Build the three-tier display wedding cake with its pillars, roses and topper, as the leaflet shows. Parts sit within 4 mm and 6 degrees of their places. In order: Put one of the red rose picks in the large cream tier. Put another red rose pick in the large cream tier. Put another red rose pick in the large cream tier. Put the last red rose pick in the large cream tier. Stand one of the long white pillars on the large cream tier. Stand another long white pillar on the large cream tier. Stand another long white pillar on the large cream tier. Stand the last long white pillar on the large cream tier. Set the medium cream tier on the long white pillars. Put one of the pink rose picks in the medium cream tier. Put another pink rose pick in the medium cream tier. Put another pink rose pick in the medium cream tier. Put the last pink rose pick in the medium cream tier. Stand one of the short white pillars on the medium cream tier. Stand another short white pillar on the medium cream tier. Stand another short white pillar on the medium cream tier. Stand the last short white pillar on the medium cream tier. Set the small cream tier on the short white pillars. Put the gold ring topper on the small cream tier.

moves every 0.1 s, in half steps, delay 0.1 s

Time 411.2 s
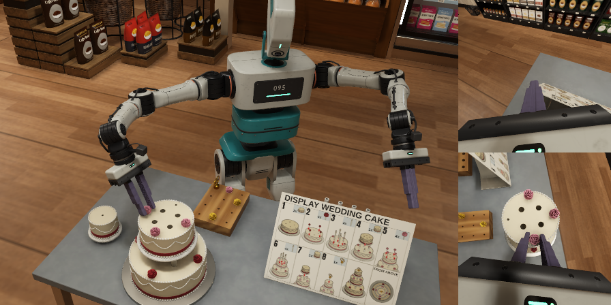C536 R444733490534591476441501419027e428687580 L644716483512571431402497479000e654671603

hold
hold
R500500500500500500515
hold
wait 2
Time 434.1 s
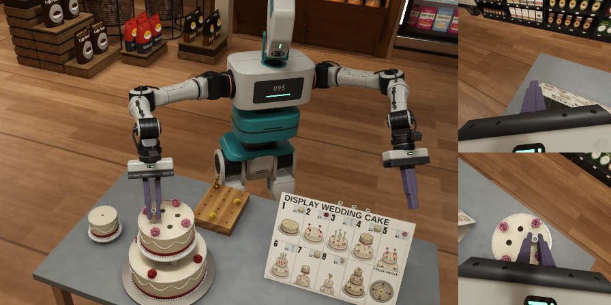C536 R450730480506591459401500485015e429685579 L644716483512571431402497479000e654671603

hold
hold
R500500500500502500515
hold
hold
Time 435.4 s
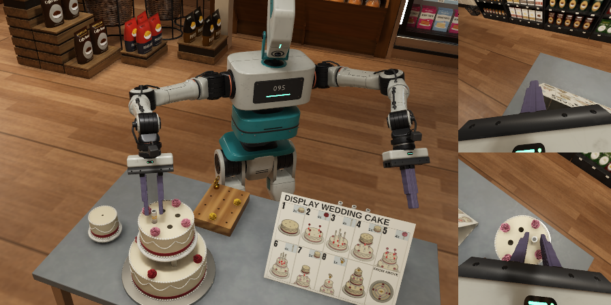C536 R450723480506591459401500485030e430683578 L644716483512571431402497479000e654671603

R554428534500490500500
R577456548500486500500
R587482556500482500500
R590498559500482500500
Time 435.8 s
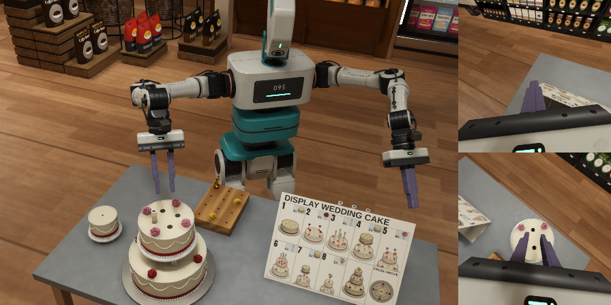C536 R461707487509591459403500478030e431678578 L644716483512571431402497479000e654671603

R593502560502482499500
R595502560502480499500e502496499
R595502560502480499500e504490499
R594504558501480498500
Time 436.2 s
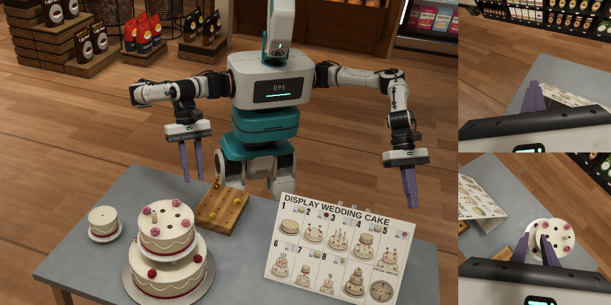C536 R482707500514591460407499464030e430678579 L644716483512571431402497479000e654671603

R595506555501480498500
R597512555502480499500
R597514553502480499500
R598518549501482498500e530488475
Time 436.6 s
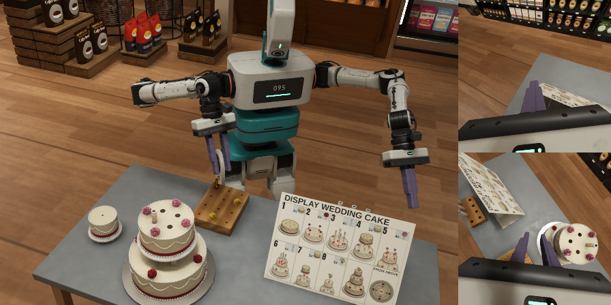C536 R503708512520591463413499451030e433677576 L644716483512571431402497479000e654671603

R596524545501482498500e534486473
R596528543500480500500e539488470
R597532540500480500500
R598536536501482498500
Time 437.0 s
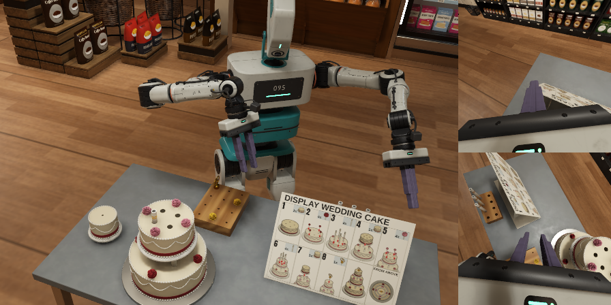C536 R525713521525591466421499439030e441674570 L644716483512571431402497479000e654671603

R597540532501482498500
R596542528500482500500
R595546526500482500500e565502466
R593548525499482498500e566506470
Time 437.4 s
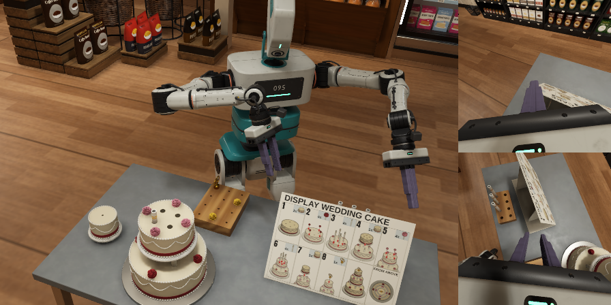C536 R547722528529591471430500429030e454674561 L644716483512571431402497479000e654671603

R592550523499484498500e569512472
R591554519499484498500e574518474
R592556517499484498500e575522478
R592556515499484498500e576526482
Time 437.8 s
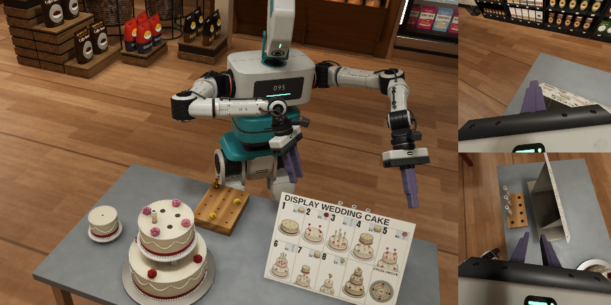C536 R568733533533591475440500420030e470676554 L644716483512571431402497479000e654671603

R590556515499484498500e580526487
R590556515499484498500
R592556515499484498500
R590556515499484498500
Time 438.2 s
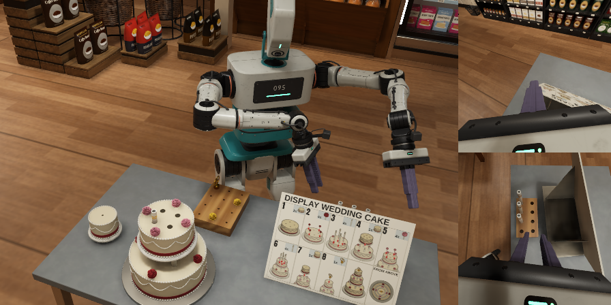C536 R588746536536591479450500413030e488682550 L644716483512571431402497479000e654671603

R587556514499484498500
R576548511498486499500
R557534508498490499500e553520511
R534520503e529510508
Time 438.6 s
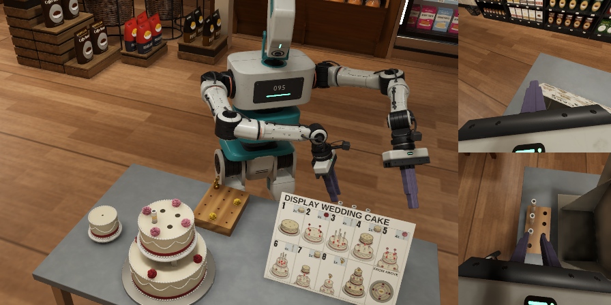C536 R607758539539591484461500408030e506691551 L644716483512571431402497479000e654671603

R512508499499498498500e511504503
hold
R499498498
hold
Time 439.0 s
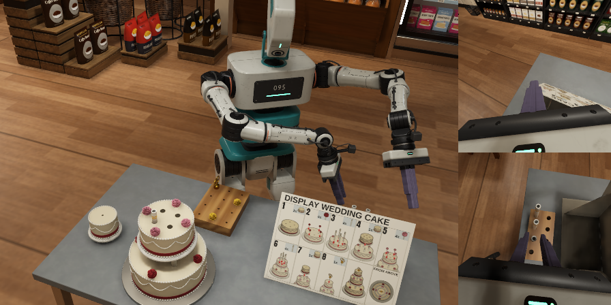C536 R612761540539591485463500407030e510692552 L644716483512571431402497479000e654671603

R500502500
R501508498
R503518497
R502530499
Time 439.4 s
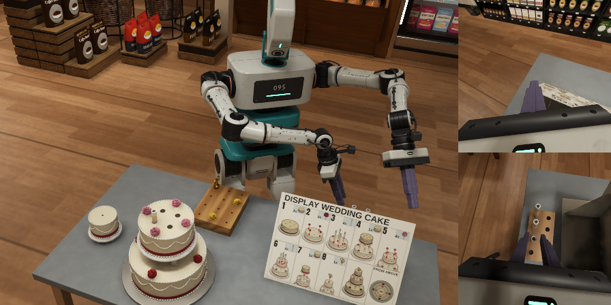C536 R612762540540590485463500407030e510692552 L644716483512571431402497479000e654671603

R501538502
R500536500
R500526500
R500512500
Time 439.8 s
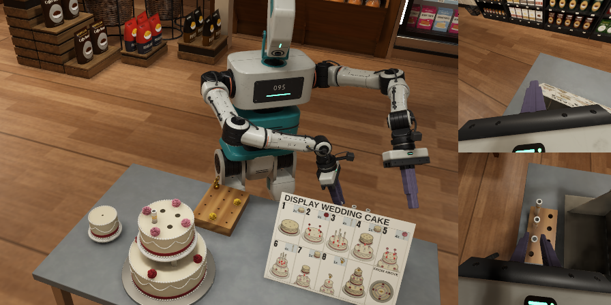C536 R612770540540590485463500407030e511697553 L644716483512571431402497479000e654671603

hold
hold
R500500500500500500478
hold
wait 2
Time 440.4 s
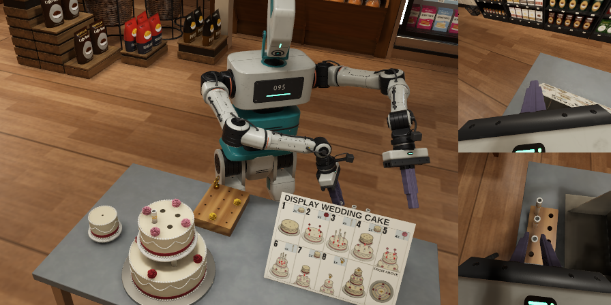C536 R612770540540590485463500407025e511698553 L644716483512571431402497479000e654671603

hold
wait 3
R500476500
R498450499
R489426499e491454496 Le500502500
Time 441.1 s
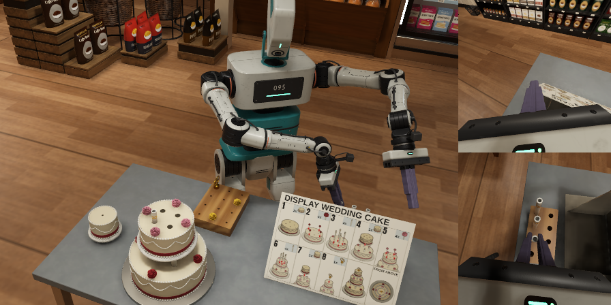C536 R612768540540590485463500407015e511697553 L644716483512571431402497479000e654671603

R479410498500502500500
R453416495501504502500
R427430492501506502500
R412438490500508500500
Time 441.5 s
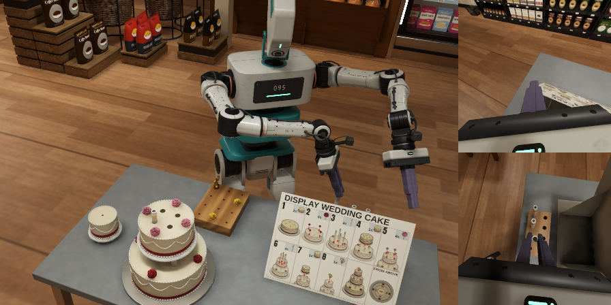C536 R606751539539590483462500408015e505687551 L644716483512571431402497479000e654671603

R409438489502508499500e413466496
R410438491502508501500e418464503
R412440490501508502500e421468508
R411440489501508502500e422474512
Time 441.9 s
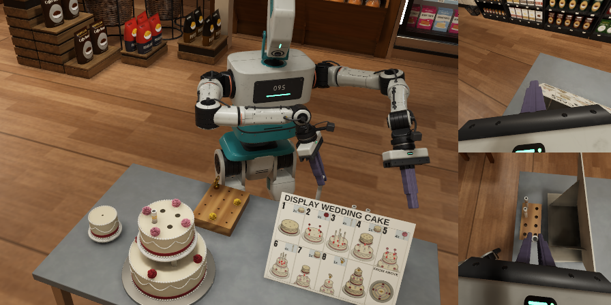C536 R587736537539590481456500410015e486679551 L644716483512571431402497479000e654671603

R409440489502508501500e422478517
R409442489501508502500e425478522
R409440489501508502500
R409442487502508501500
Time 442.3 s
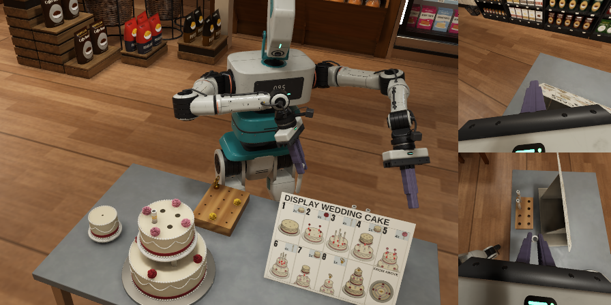C536 R567723536538590479451500413015e468674555 L644716483512571431402497479000e654671603

R408446483501508502500
R405450480501508502500
R404452478501508502500
R405456474501510502500e438496539
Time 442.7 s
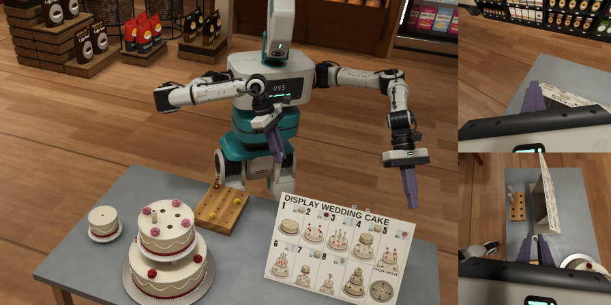C536 R546711533536590477446500416015e452672562 L644716483512571431402497479000e654671603

R404460470500510500500
R403464466500510500500
R401470462501510502500
R401474460501510502500
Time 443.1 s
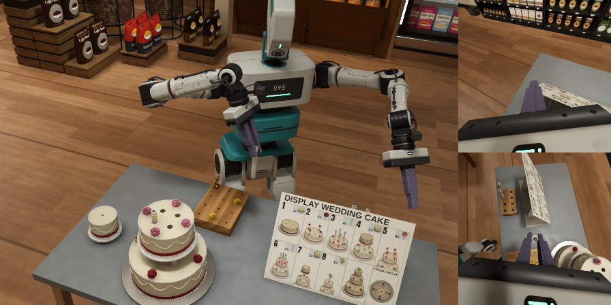C536 R525701527534590474440500420015e440673571 L644716483512571431402497479000e654671603

R402478458501510502500
R403484453500510500500e472506527
R404490449500512500500
R403494447499512502500
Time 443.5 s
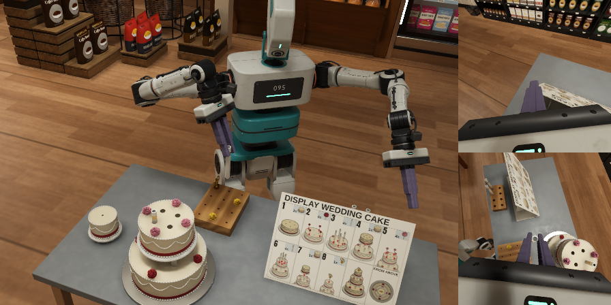C536 R503697518532591473434501425015e432676577 L644716483512571431402497479000e654671603

R405498445499510502500
R406500444498510501500
R406500444498512501500
R406500444499512502500
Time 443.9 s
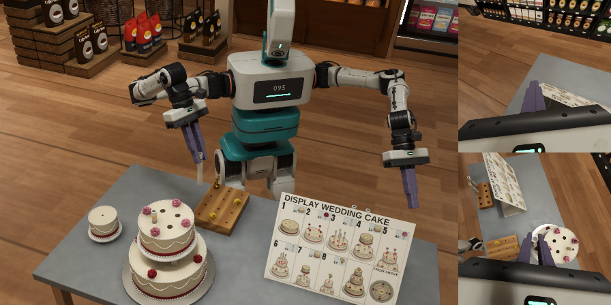C536 R481696507530591470429501430015e430678580 L644716483512571431402497479000e654671603

R409504445499510502500e505490496
R416524449499510502500
R429542458498508501500
R459552474
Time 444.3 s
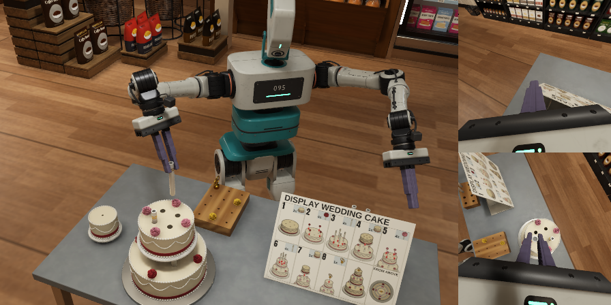C536 R461698496527591468423500436015e430677579 L644716483512571431402497479000e654671603

R485546490498504501500
R499526498
R500506500500500500500
hold
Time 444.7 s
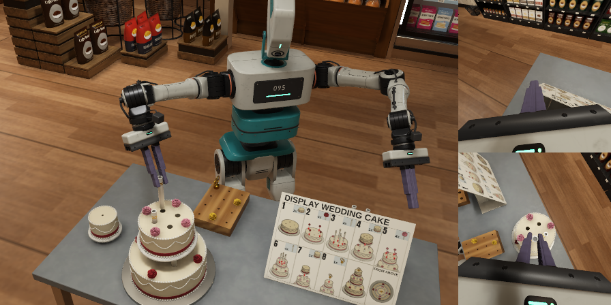C536 R455707492526591467422500438015e428681581 L644716483512571431402497479000e654671603

hold
R502500499
hold
R502500499
R502500499
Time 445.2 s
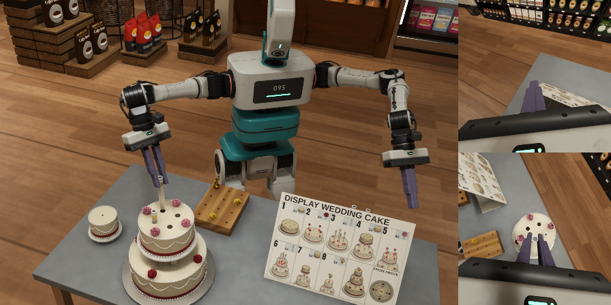C536 R455707492527591467422500437015e429681581 L644716483512571431402497479000e654671603

hold
hold
R501508502
R499516504
R499524502
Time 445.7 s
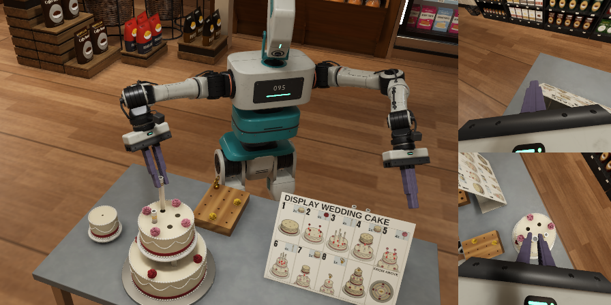C536 R456708492527591467422500437015e428681581 L644716483512571431402497479000e654671603

R500534500
R500552500
R500566500
R500568500
